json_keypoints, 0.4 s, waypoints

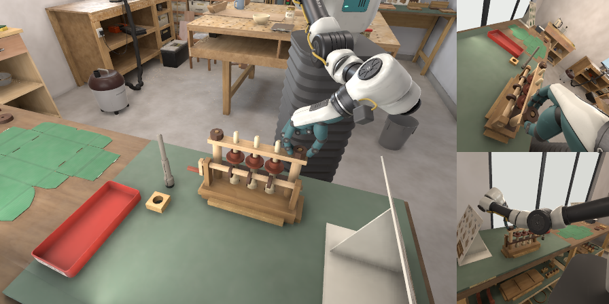R 580 -256 229, 1 -1 -100, -40 -92 0, 29, tips 13 25 124, 24 69 125, 6 70 125, -10 42 56, -22 42 51. Base. Camera 1037 -431 607, -76 0 -65, -1 100 1
{"arm": {"points": [578.5, -254.7, 349.1, 589.3, -233.1, 229.1, 569.7, -277.9, 229.2], "thumb": [13.5, 25.4, 123.7], "index": [24.1, 68.6, 124.9], "middle": [5.7, 70.0, 125.3], "ring": [-10.0, 42.4, 55.8], "little": [-21.7, 41.9, 51.0]}, "base": [0.0, 0.0, 0.000]}

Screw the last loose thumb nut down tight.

{"arm": {"points": [578.2, -254.2, 349.5, 581.0, -222.6, 229.7, 576.5, -285.0, 229.4], "thumb": [15.3, 18.4, 123.7], "index": [24.1, 76.6, 125.1], "middle": [5.8, 76.2, 124.4], "ring": [-9.9, 40.9, 62.1], "little": [-20.7, 39.9, 56.0]}}
